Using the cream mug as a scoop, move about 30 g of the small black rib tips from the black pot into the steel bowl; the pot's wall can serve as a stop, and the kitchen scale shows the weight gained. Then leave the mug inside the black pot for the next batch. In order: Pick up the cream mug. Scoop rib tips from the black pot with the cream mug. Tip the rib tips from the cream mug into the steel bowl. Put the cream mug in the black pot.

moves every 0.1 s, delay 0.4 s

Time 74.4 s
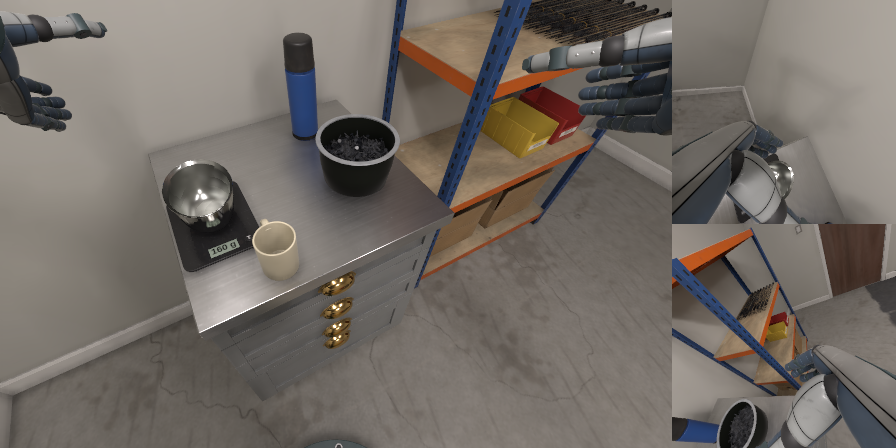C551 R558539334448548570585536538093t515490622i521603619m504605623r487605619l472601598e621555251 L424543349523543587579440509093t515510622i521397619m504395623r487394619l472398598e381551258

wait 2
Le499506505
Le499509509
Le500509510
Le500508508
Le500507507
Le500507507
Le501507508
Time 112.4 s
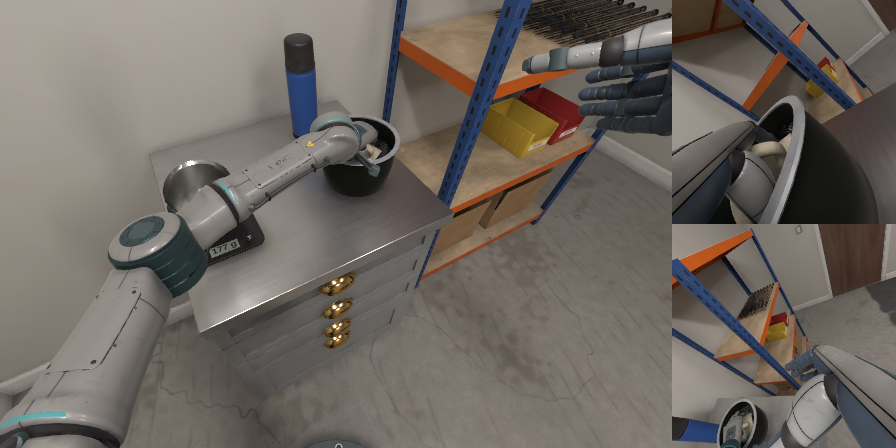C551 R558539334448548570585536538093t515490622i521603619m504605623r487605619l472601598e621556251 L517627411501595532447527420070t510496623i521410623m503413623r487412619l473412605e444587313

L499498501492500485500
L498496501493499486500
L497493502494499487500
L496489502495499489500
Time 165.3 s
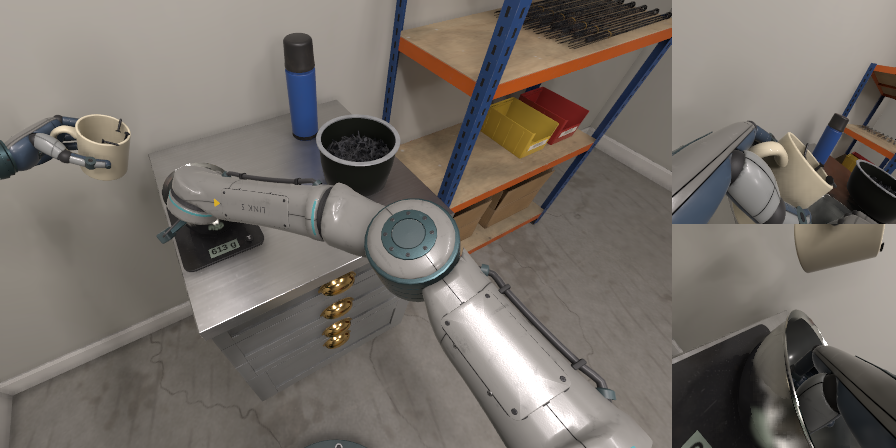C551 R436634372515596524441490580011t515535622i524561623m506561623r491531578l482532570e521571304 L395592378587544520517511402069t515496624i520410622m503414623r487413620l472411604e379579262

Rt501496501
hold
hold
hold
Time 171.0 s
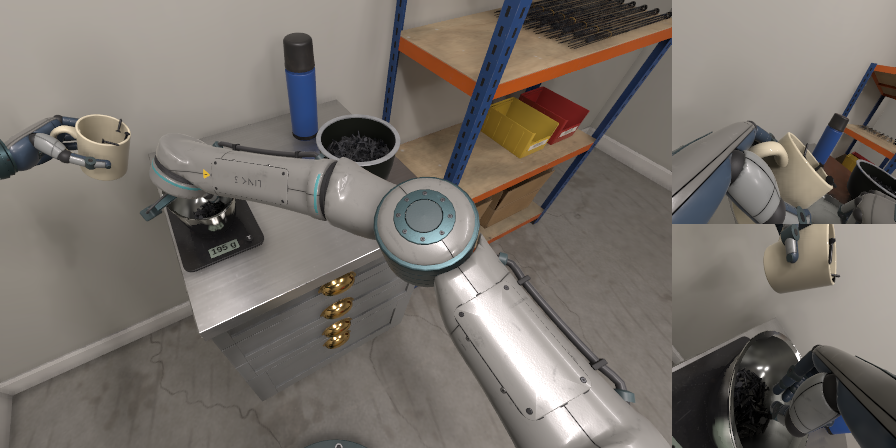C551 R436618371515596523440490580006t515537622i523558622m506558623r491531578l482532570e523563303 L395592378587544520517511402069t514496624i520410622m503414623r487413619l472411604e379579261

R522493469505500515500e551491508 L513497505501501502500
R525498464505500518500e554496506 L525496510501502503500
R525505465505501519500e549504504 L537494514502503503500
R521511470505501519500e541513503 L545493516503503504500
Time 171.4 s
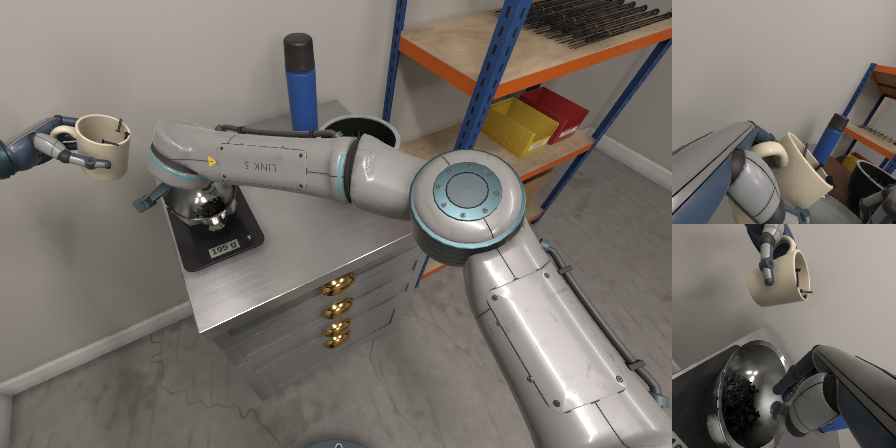C551 R439609367508596526442484580006t515537622i523558622m506558623r491531578l482532570e532555305 L395592378587544520517511402069t514496624i520410622m503414623r487413619l472411604e379579261

R515519478505501519500e532525504 L548494518503503505500
R510525486506500519500 L549493520503504505500
R505530495506500519500 L549493520503504504500
R500532501505501517500 L550494519503503504500
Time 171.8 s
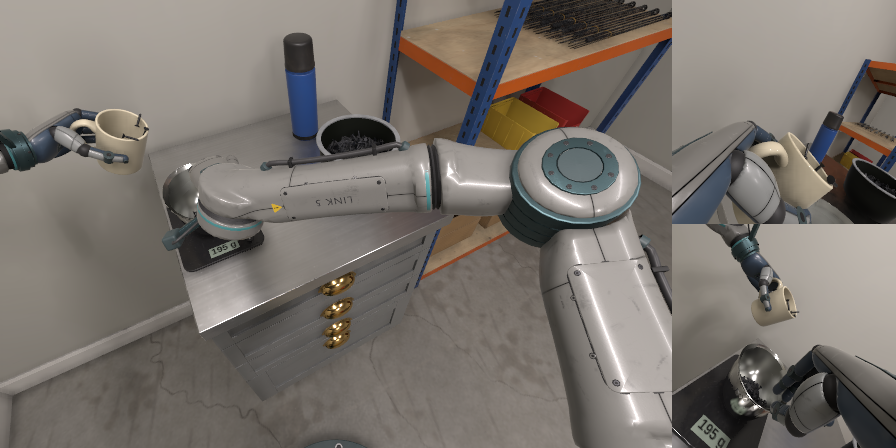C551 R448607353485593533449463578006t515537622i523558622m506558623r491531578l482532570e554553308 L404591382587547518513514402069t514496624i520410622m503414623r487413619l472411604e379580264

R497530504504501514500 L551494519503503505500
R495523506503500510500e498533500 L549494519503504505500e517502526
R494515507502500505500e496522499 L549496518503504505500t505446482r500506500e519503528
R493509508501500502500 L549499518503503505500
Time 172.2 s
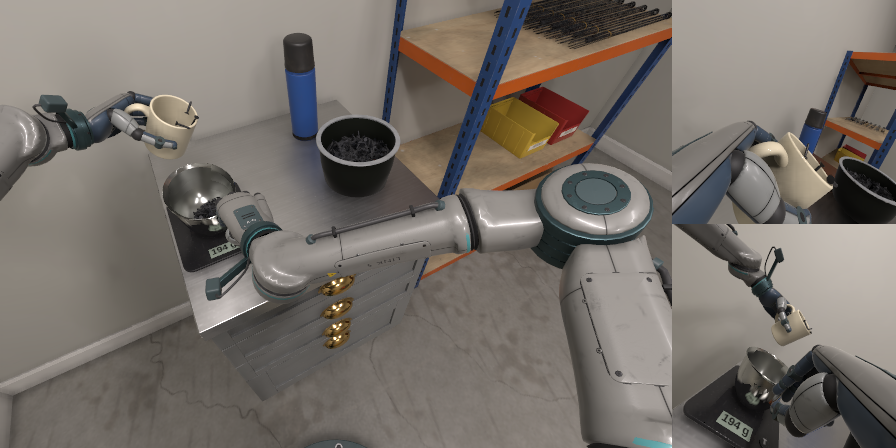C551 R452616346459581541463444574006t515537622i523558622m506558623r491531578l482532570e565567309 L426589390584552516507519402069t514496624i520410622m503414623r487413619l472411604e383581273

R493506508 L550501519504503504500
R494504507 L550503519504503504500
L551504519503504505500
R500500501 L550505519503504505500e534500528
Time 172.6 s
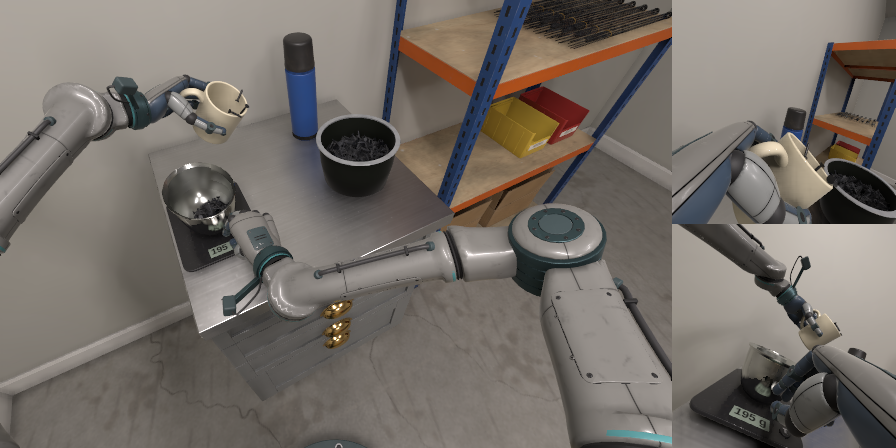C551 R450626349448572545474436572006t515537622i523558622m506558623r491531578l482532570e564580309 L448587398581557513499523403069t514496624i520410622m503414623r487413619l472411604e391582285

L550505519503503505500e537501526
L549505519503503505500
L546504517504503506500
L542504515505503509500
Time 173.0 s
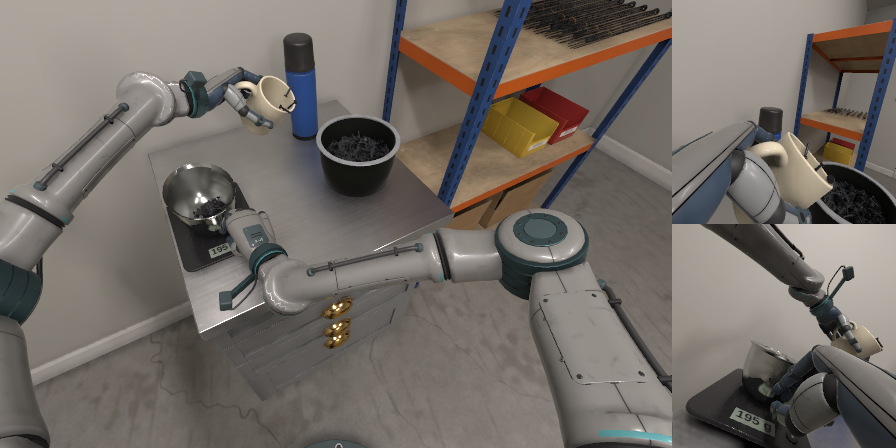C551 R447628352447572545474436572006t515537622i523558622m506558623r491531578l482532570e562582310 L470588407578562511492528404069t514496624i520410622m503414623r487413619l472411604e402581297

L534504511507502513500
L525504506509501517500
L516503502511501521500e511487504
L510503499512501524500e506486501
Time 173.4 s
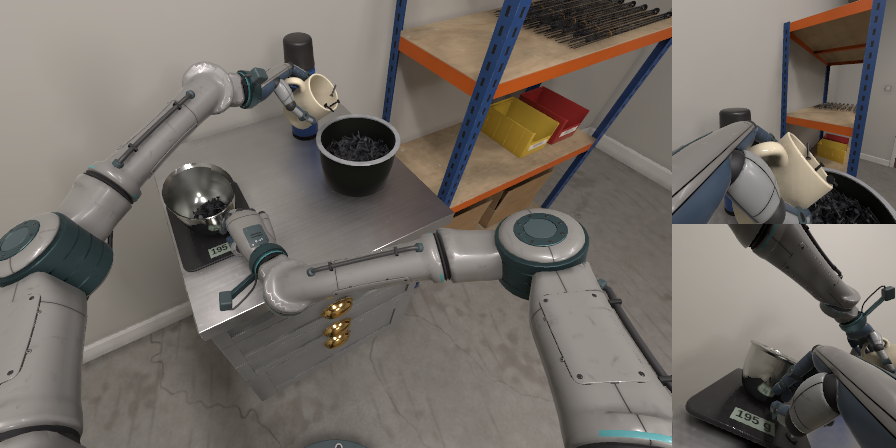C551 R447628352447572545474436572006t515537622i523558622m506558623r491531578l482532570e562582310 L492591414573567510485531406069t514496624i520410622m503414623r487413619l472411604e419580308

L508504496513501526500
R500500500 L508504495513500525500
L508504495513500525500
L508504495512500524500
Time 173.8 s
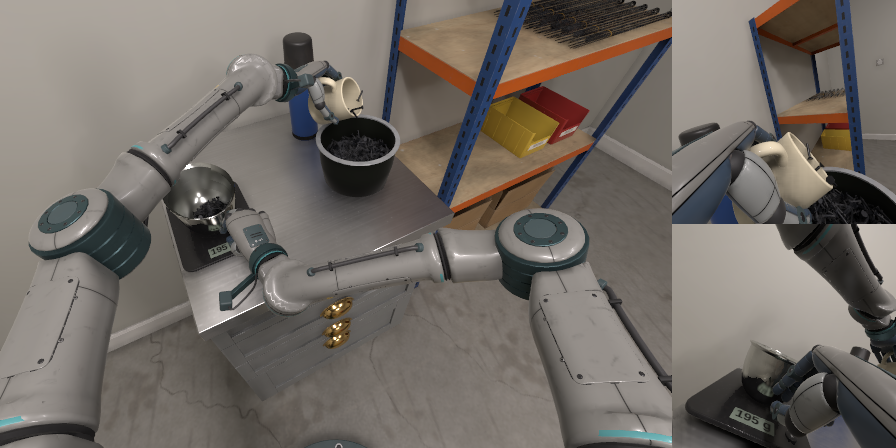C551 R447628352447572545474435572006t515537622i523558622m506558623r491531578l482532570e562582310 L503594418555581518473538411069t515496624i520410622m503414623r487413619l472411604e430575312

L509504495512500524500e510490501
L510504495511500523500
L510504495511500521500
L509504495510501520500
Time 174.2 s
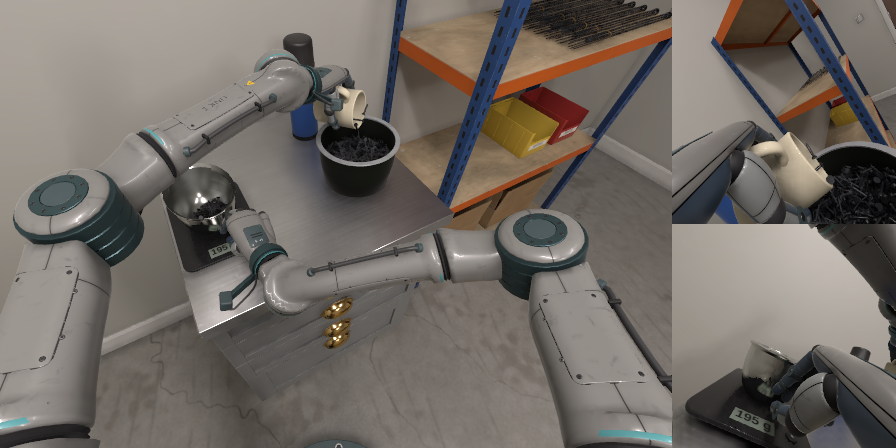C551 R447628352447572545474435572006t515537622i523558622m506558623r491531578l482532570e562582310 L506597417522591535458541419069t515496624i520410622m503414623r487413619l472411604e432567312

L508503495509501517500
L506502496507500513500
L503502497504500508500
hold
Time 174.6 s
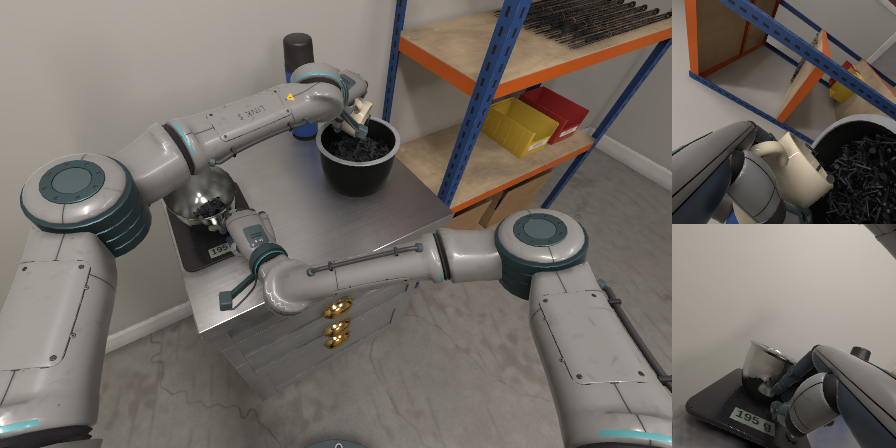C551 R447628352447572545474436572006t515537622i523558622m506558623r491531578l482532570e562582310 L509599416492586551444538426069t516496624i520410622m503414623r487413619l472411604e437563312

hold
L500499500
hold
hold
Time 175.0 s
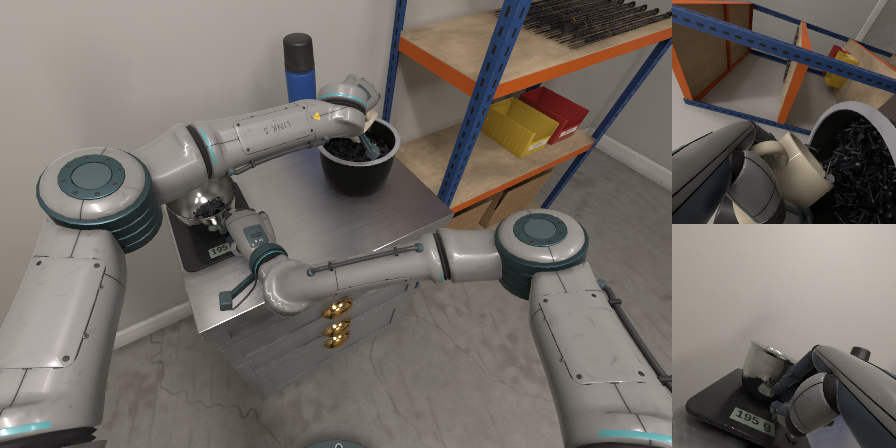C551 R447628352447572545474435572006t515537622i523558622m506558623r491531578l482532570e562582310 L511601414476577559436533431069t516496624i520410622m503414623r487414620l472411604e440562312

hold
hold
hold
hold
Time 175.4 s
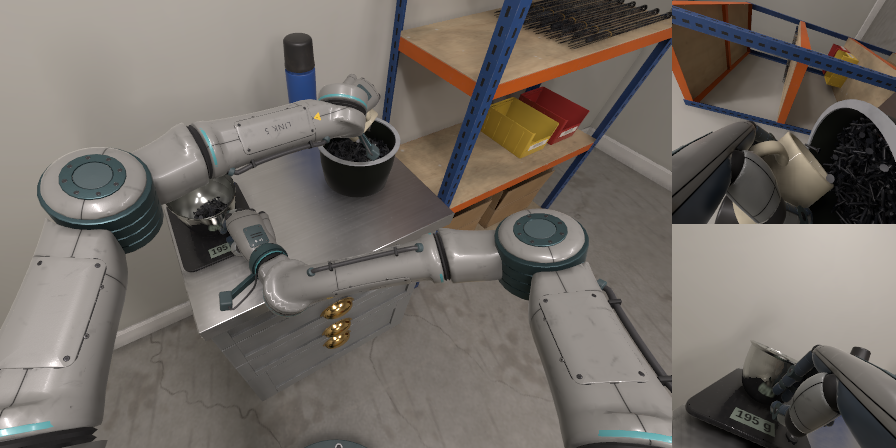C551 R447628352447572545474435572006t515537622i523558622m506558623r491531578l482532570e562582310 L511601415475576560436533431069t516496624i520410622m503414623r487414620l472411604e441562312

hold
Lt502446481m501518496r501506500
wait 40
Lt501446482i500531499
hold
hold
hold
hold
hold
